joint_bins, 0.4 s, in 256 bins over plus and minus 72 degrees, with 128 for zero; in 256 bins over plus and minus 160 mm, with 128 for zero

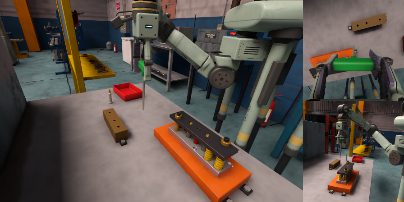R joints 11 121 -68 89 -58 108 68, 561 311 244, 1 1 -100, 37 -93 0, 74. Torso joints 601. Base. Camera 497 738 364, 8 -89 -45, -99 -10 3

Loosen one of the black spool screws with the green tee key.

112 129 134 133 132 130 176 132 128 128 128 128
